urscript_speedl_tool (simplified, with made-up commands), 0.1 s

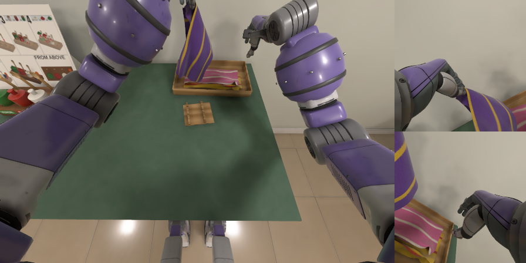R 193 267 518, 2 92 38, 4 -38 92, 43, tips 15 18 124, 21 76 125, 4 76 125, -12 76 122. L -16 137 506, 2 84 55, -3 55 -83, 0, tips 16 -40 125, 19 -53 126, 5 -48 126, -13 -47 122. Base. Head 0 60. Camera 452, 0 87 50, 100 0 0

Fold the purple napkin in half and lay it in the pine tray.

right: speedl(in_tool([-0.006, -0.038, -0.013, 0.10, 0.00, 0.00]), a=5)
right: rq_move(140)
right: set_thumb([0.000, 0.000, 0.000])
right: set_index([0.000, 0.000, 0.000])
right: set_middle([0.000, 0.000, 0.000])
right: set_ring([0.000, 0.000, 0.000])
left: speedl(in_tool([-0.016, 0.012, -0.071, 0.00, 0.00, 0.00]), a=5)
left: rq_move(254)
left: set_thumb([0.000, 0.000, 0.000])
left: set_index([0.000, 0.000, 0.000])
left: set_middle([0.000, 0.000, 0.000])
left: set_ring([0.000, 0.000, 0.000])
set_base([0.000, 0.000, 0.00])
set_head([0.00, 0.00])
